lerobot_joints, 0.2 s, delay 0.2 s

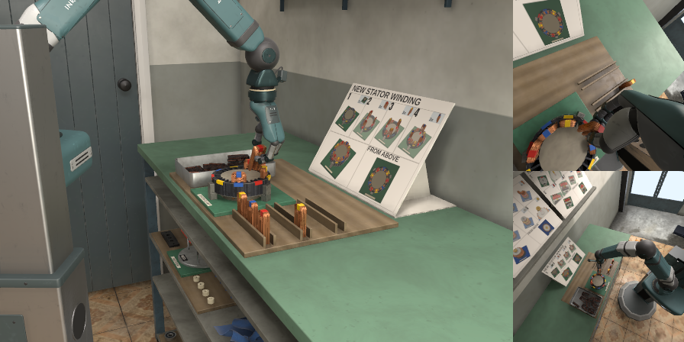R joints 65 34 101 44 76, 303 -443 148, 47 37 -80, -62 -50 -60, 7, tips 15 34 123, 23 57 124, 6 57 125. Torso joints 716. Base. Camera -870 -470 462, 96 3 -29, 3 -100 -1
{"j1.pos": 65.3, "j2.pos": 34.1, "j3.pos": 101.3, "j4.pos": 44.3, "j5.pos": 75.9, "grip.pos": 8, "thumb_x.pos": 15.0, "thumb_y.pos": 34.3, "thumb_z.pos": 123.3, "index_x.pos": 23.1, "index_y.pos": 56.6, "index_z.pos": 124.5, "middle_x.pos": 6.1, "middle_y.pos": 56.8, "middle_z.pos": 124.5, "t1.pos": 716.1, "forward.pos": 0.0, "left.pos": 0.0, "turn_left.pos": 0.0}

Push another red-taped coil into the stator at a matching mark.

{"j1.pos": 65.4, "j2.pos": 34.6, "j3.pos": 101.3, "j4.pos": 43.9, "j5.pos": 75.7, "grip.pos": 0, "thumb_x.pos": 15.8, "thumb_y.pos": 39.9, "thumb_z.pos": 121.9, "index_x.pos": 22.7, "index_y.pos": 53.6, "index_z.pos": 123.0, "middle_x.pos": 5.9, "middle_y.pos": 53.5, "middle_z.pos": 123.2, "t1.pos": 716.0, "forward.pos": 0.0, "left.pos": 0.0, "turn_left.pos": 0.0}
